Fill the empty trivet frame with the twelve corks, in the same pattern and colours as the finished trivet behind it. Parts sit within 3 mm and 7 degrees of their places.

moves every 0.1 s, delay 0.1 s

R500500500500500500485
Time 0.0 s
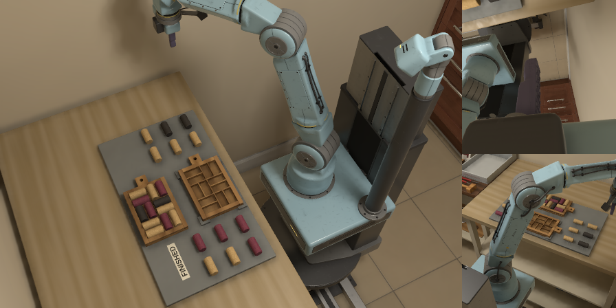C556 R465789537500600500458500591072e539747503

R504507494
R509518486
R514531478
R518543473
R519550471
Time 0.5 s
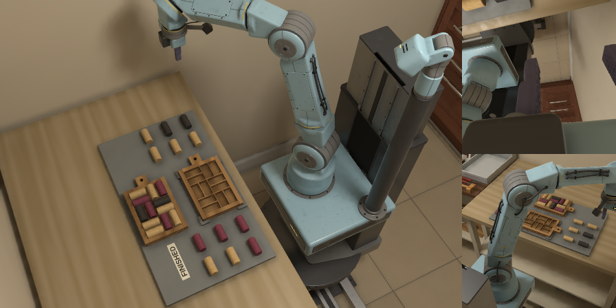C556 R469799530500600500458500591057e543745500

R519552471
R519553472
R519553472
R516543477
R511531483
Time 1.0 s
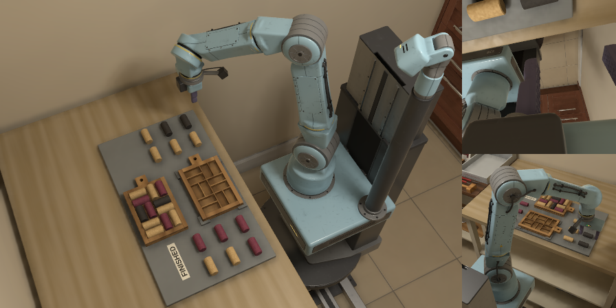C556 R479828515500600499458500591057e551743493

R507518490
hold
R500501499
hold
hold
